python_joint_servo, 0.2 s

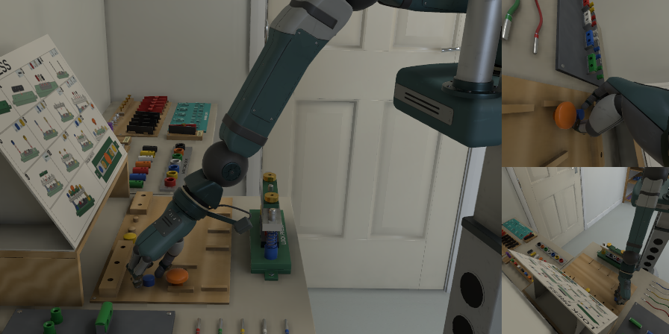R joints -92 74 76 -13 -35, 46 675 15, 34 19 -92, -49 87 0, 15, tips 15 25 124, 15 68 126, 7 43 75. Torso joints 770. Base. Camera -808 759 558, 89 -27 -37, -28 -96 3
arm.servo_j([-1.603, 1.299, 1.330, -0.229, -0.617])
arm.gripper.move(0.015)
arm.move_thumb(0.015, 0.025, 0.124)
arm.move_index(0.015, 0.068, 0.126)
arm.move_middle(0.007, 0.043, 0.075)
torso.move(0.770)
base.move(0.000, 0.000, 0.000)

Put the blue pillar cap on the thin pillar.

arm.gripper.move(0.008)
arm.move_thumb(0.015, 0.030, 0.124)
arm.move_index(0.015, 0.062, 0.126)
arm.move_middle(0.006, 0.043, 0.075)
